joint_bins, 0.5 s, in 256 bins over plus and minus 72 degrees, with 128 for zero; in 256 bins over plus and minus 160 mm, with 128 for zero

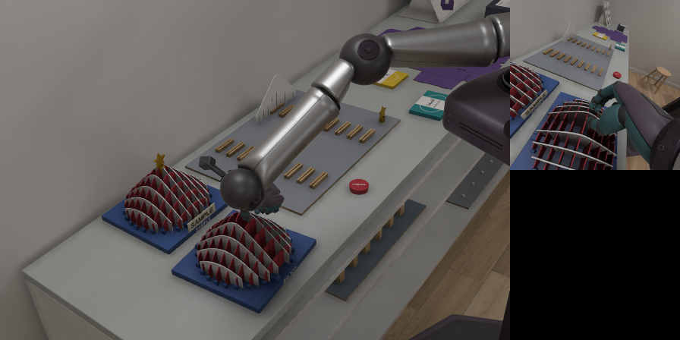R joints -64 92 48 39 96 -100 -5, 310 547 132, 37 8 -93, 37 -93 6, 17, tips 15 31 125, 23 63 126, 6 63 126, -10 41 65, -21 39 59. Torso joints 866. Base. Camera -657 1034 997, 73 -38 -57, -51 -86 -7

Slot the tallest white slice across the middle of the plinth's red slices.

132 121 129 136 129 125 128 46 128 128 128 128 128 128 128 128 128 128 128 128 128 128 128 128 128 128 128
